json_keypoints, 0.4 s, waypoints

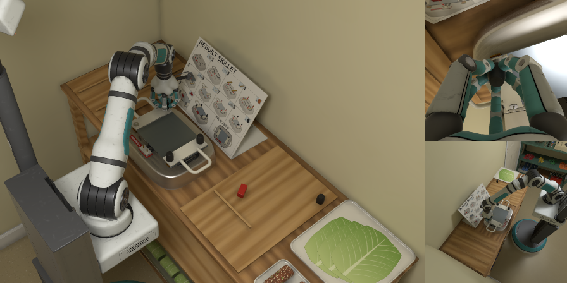R 556 402 124, 0 0 -100, -96 -27 0, 23, tips 0 -19 146, 19 -6 146, 12 17 146, -12 16 147, -18 -6 146. Base. Camera -269 -794 1556, 44 49 -75, 77 -64 4
{"arm": {"points": [556.1, 402.1, 244.3, 577.0, 408.2, 124.3, 535.1, 396.5, 124.3], "thumb": [0.0, -18.7, 146.1], "index": [18.9, -6.1, 146.2], "middle": [11.8, 16.7, 146.3], "ring": [-12.0, 16.0, 146.8], "little": [-18.2, -5.7, 146.0]}, "base": [0.0, 0.0, 0.000]}

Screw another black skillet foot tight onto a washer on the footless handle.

{"arm": {"points": [555.6, 400.5, 242.1, 570.3, 396.8, 122.2, 543.0, 405.2, 122.0], "thumb": [-1.0, -0.7, 136.1], "index": [-3.1, -0.1, 133.2], "middle": [-3.2, -2.3, 132.3], "ring": [4.0, -2.0, 132.8], "little": [-0.2, 0.3, 136.0]}, "base": [0.0, -0.1, 0.000]}
